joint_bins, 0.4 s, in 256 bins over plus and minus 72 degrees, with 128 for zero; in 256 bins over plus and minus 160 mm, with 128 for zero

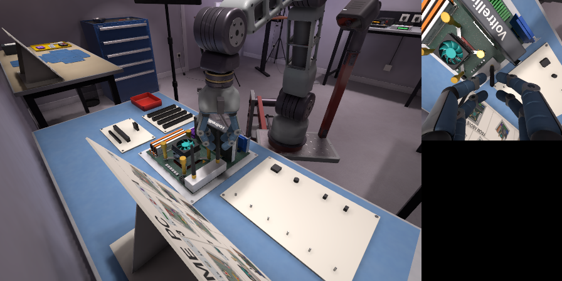R joints 36 12 95 0 72 -134, 725 -294 126, 1 0 -100, -15 99 0, 15, tips 18 -16 146, 18 15 147, -18 15 147, -18 -15 146. Torso joints 191. Base. Camera 1157 -263 439, -81 -9 -59, -11 99 -1

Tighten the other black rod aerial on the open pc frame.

128 131 136 128 118 126 31 128 128 128 128 128 128 128 128 128 128 128 128 128 128 128 128
